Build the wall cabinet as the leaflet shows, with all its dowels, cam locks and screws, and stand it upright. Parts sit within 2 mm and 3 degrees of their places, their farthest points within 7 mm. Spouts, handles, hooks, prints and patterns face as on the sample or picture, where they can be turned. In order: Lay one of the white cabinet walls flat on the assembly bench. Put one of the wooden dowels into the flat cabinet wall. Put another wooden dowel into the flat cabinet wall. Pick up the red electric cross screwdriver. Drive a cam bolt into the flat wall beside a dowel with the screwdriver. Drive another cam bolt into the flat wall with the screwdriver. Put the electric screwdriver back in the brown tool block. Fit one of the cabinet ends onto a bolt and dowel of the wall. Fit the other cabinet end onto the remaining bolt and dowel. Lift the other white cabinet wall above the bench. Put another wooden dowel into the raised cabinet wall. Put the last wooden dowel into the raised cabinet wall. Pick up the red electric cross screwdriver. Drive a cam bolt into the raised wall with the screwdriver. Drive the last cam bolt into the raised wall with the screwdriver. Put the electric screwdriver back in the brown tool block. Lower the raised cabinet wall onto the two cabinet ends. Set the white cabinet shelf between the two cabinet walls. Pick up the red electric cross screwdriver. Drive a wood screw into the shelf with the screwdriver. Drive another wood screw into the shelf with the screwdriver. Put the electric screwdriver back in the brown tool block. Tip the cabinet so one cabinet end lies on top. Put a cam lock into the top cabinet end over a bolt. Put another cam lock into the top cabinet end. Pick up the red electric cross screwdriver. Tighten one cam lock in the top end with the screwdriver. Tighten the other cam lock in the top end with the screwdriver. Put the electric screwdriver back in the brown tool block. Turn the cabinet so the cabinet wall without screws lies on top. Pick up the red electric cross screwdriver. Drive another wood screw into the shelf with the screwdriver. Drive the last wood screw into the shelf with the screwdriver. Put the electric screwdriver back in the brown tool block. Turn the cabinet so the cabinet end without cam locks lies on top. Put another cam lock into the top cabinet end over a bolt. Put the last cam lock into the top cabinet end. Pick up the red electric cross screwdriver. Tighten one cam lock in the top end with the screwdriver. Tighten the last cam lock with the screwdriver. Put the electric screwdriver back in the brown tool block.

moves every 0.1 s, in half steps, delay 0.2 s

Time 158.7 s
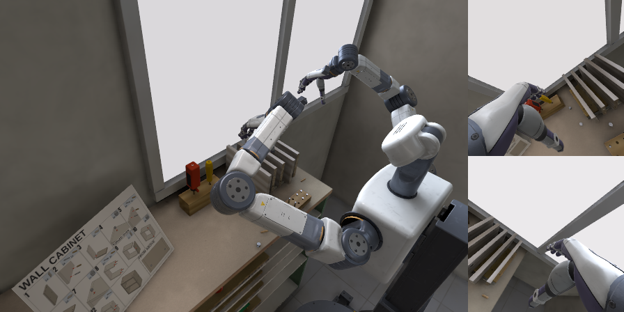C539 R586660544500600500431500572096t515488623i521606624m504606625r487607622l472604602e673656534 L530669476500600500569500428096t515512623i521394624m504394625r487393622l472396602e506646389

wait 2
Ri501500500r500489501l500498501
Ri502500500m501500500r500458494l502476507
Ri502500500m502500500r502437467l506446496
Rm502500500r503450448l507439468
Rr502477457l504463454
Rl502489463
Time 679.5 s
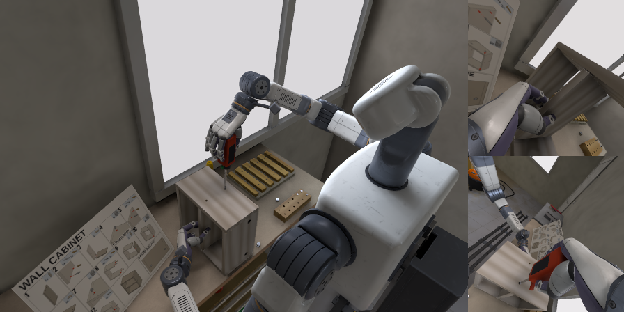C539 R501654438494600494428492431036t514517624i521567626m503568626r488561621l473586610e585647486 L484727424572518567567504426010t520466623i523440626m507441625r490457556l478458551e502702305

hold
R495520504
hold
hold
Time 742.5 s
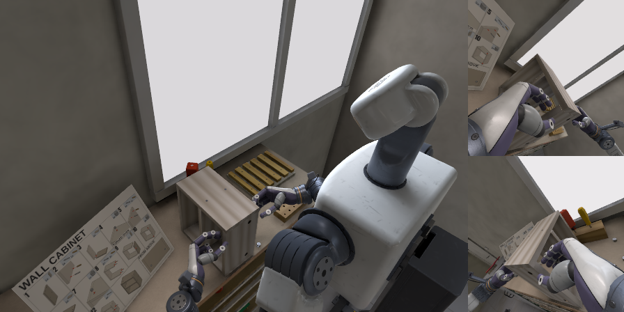C539 R528702423434526430427500569022t515528624i521565625m504566625r487566622l472568609e661690448 L500704397579500562562500421023t515472624i524434625m506434625r490460566l479461560e513689276

R486506483 L519500513e500504503
R491504489 L512500511e503504503
R496502495 Le501502502
L501500502
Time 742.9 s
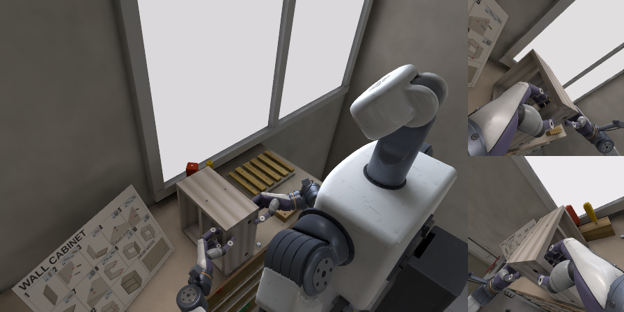C539 R524704418434526430427500569022t515528624i521565625m504566625r487566622l472568609e656696442 L505704401578500562562500422023t515472624i524434625m506434625r490460566l479461560e513691278

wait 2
Rt500505500i500496500m500495500r500495500l500495500 Lt500495500i500504500m500505500
hold
Rt500505500i500496500m500494500r500495500l500495500 Lt500495500i500504500m500505500
Rt500504500i500496500m500494500r500495500l500495500 Lt500496500i500504500m500499500
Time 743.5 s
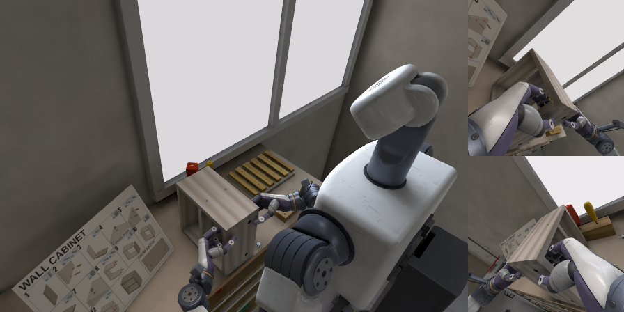C539 R524704418434526430427500569021t515529624i521564625m504565626r487565622l472567609e655697441 L505704401578500562562500422021t515471624i524435625m506435625r490460566l479461560e514691278

Rt500499500i500496500m500499499r500495500l500495500 Lt500501500i500504500m500499500
Rt501506498i500498499m500497498r500495500l501495500 Lt500499500i499500500m500501500
Rt502520493i500492497m500494497r501497499 Lt501486495i499505498m500508497r500500499l500500499
Rt504533486i499486494m500491496r501495498 Lt503472489i498511496m499514494r500500497l501500497
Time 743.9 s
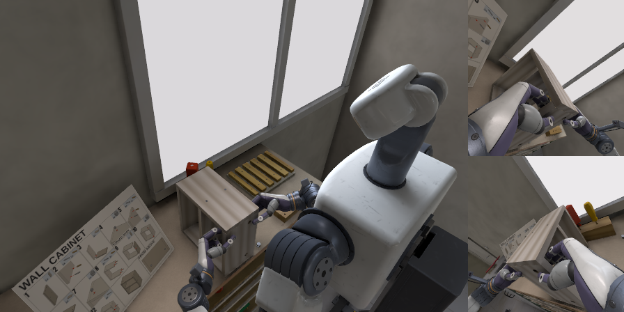C539 R523704418434526430427500569014t515531625i521560626m504560626r487559622l472560609e655697441 L505704401578500562562500422015t515468625i524439625m506437625r490460566l479461560e514691278

Rt505536483i499483493m501490496r501494497 Lt504465483i497516494m499517492
Rl500498499 Lr500500497l501499497
Rt504534483m501489495 Li498516494r500500497l501500497
Ll500500498
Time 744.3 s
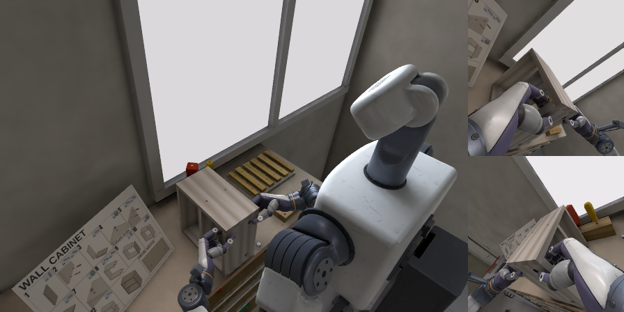C539 R524704418434526430427499569010t515534624i521559625m504559625r487559622l473558609e655697441 L505704401578500562562500422010t515465624i523440625m506440625r490460563l479461557e514691278

Lr500500497l500500498
hold
R500488500495500494500 L500488497496500495500r500499497l500499498
R501466494487500487500 L501466494488500489500
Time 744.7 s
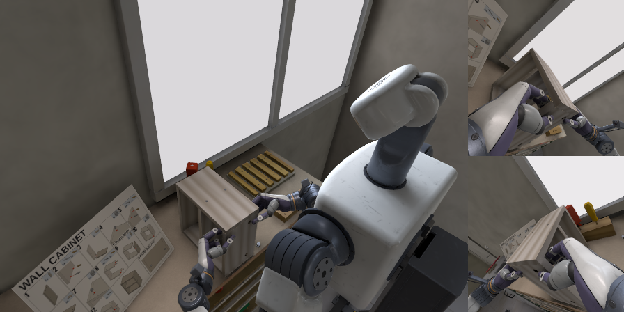C539 R524704418434526430427499569010t515534624i521559625m504559625r487559622l472557609e655697441 L505704401578500562562500422010t515465624i525440625m506440625r490460560l479461554e514691278

R501446492480500483500 L501446492483500483500
R502438490478500480500 L501438489479500481500t505467484i496516493m499517491r500499499l500499499
R501440492478502480500 L502442490479500481500
R496444495478502480500 L499444493479500481500
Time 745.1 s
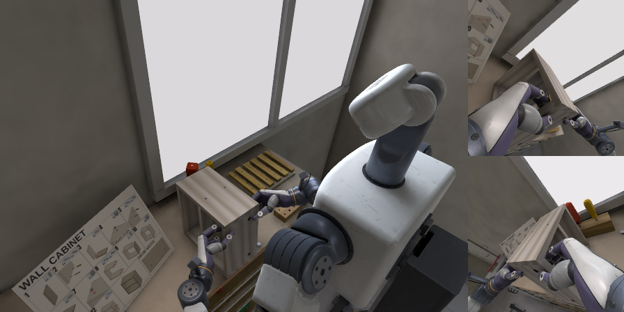C539 R523698417436525428428511568010t514534624i521559625m504559625r487559622l472558609e654698440 L505698400578499563562488422010t515465624i525440625m506440625r490459558l479460552e508685275

R494450499478500480500 L496448495479500478500r499499499l500499499e417408491
R491452502478500480500 L494452499479502478500
R490458503478500480500e449504532 L491458502481502480500
R488460505478500480500m500489496l502498500e444502533 L490460503479500481500
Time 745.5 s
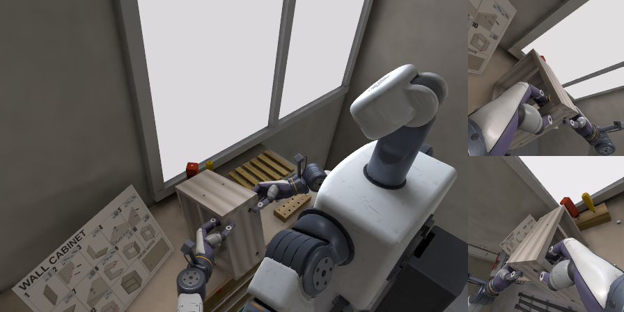C539 R523687416439523424431531565010t514534624i521559625m504559625r487559622l472558609e647701440 L504687399578498563559469426010t515465624i523440625m508440625r490458557l478458551e492668270

R486464509478500480500e442500533 L488462505479500481500
R485466510478500480500e439502530 L485466507479502481500
R482470513478500480500e440498532 L482468510479502478500
R479472515478500480500e440494532 L479472512481500480500
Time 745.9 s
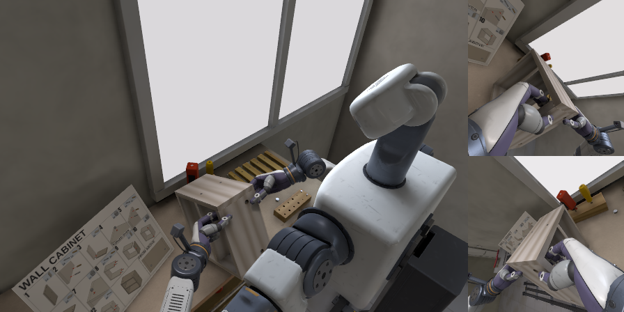C539 R520680417441520421437549560010t514534624i521559625m503560626r487559622l473558609e637702446 L502680400577497563554451432010t515464624i523440625m508440625r490458556l478458551e479651273

R477474516479500481500e443492529 L479474515479500481500
R476476518479500481500 L477476516479500481500
R478480518478498480500 L477480516479500481500
R478486518478498480500t504532485i499480492l500499499 L479486515481498480500
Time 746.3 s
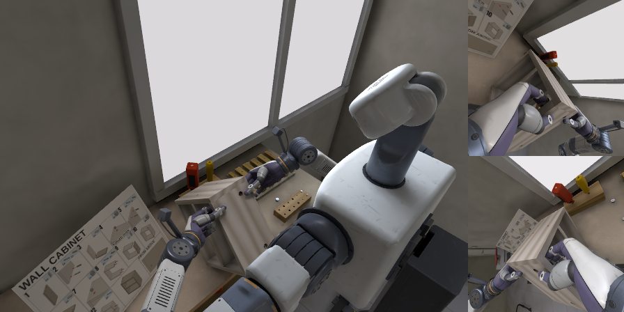C539 R515675420444516419444565551010t515535624i521560625m503560626r487559622l473557609e625701452 L497675403577495564546434440010t516464624i523439625m508440625r490458556l478458551e472641277

R480492517479498481500t502530486i499477491m502488495l499500500 L482490515481496480500t501469485i498520492r500499499
R481496518480498483500 L482494515481496480500
R484498516483496486500 L487496513484498484500
hold
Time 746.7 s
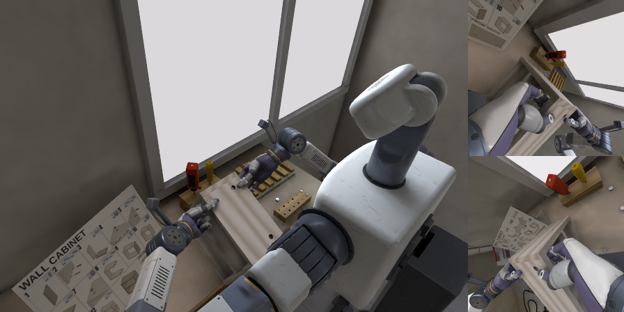C539 R511673424447511416454579540009t517537623i519563626m504560626r487557621l473556609e616699456 L493674406575494566536421451010t518464624i523437625m508440625r490457556l478458551e470643280

Rt503531485i501480492m501488494l501498500
Li497519493m497520490
Rt505533484i501483493l501497499 L505494496
hold
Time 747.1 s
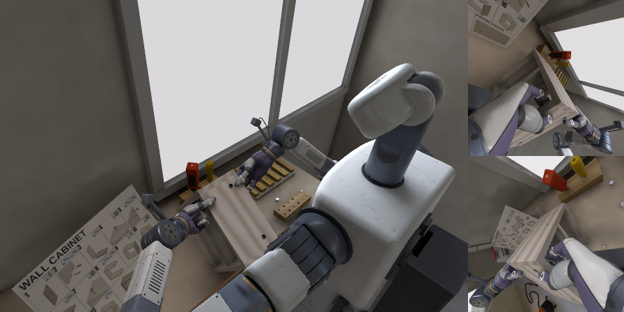C539 R509674426449509415457584535010t514535624i520560625m505560626r487559622l472558610e612698457 L491674408575494566532416456010t515463623i524438625m508438625r490457556l478458551e469645282

hold
hold
R503500497498500501500 L506498495500498500500
R508504494497498503500 L512500490498496501500
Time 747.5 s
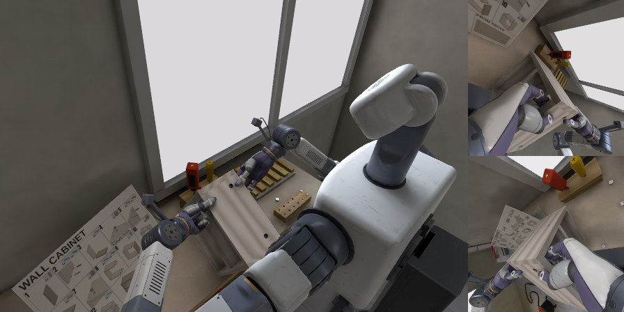C539 R509674425449509415457584535010t515535624i522560625m505560626r487559622l473556609e612698457 L491674408574494566532416456010t515463623i524438625m507438625r490457556l478458551e469645282

R509508492 L514504488
R503510497497498500500 L506508495498500501500
R480512522489500493500 L481510521492500494500
R456514547482500484500i498481492 L456514547484500484500
